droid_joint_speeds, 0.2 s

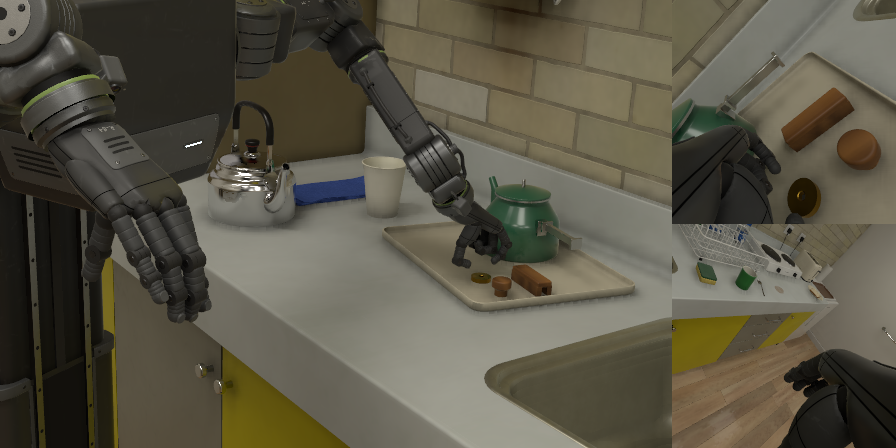R joints 27 90 -7 119 -98 76 -150, 446 -387 337, 0 0 -100, 100 0 0, 81, tips 13 -10 103, 18 89 104, 3 90 105, -11 90 102, -24 88 86. L joints 78 106 -124 111 22 -47 107, 274 579 25, 0 0 -100, -49 -87 0, 25, tips 13 -13 91, 13 -65 92, 6 -37 62, -8 -34 55, -18 -33 50. Torso joints 848. Base. Camera 946 -929 626, -50 80 -31, 84 54 4

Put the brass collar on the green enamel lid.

[-0.01, 0.02, 0.00, 0.00, 0.01, -0.02, 0.00, 0.00, 0.000, 0.000, 0.000, 0.000, 0.000, 0.000, 0.000, 0.000, 0.000, 0.000, 0.000, 0.000, 0.000, 0.000, 0.000, 0.00, -0.18, -0.20, -0.15, -0.17, 0.09, 0.29, 0.68, 0.000, 0.000, 0.000, 0.000, 0.000, 0.000, 0.000, 0.000, 0.000, 0.000, 0.000, 0.000, 0.000, 0.000, 0.000, 0.000, 0.000, 0.000, 0.00]
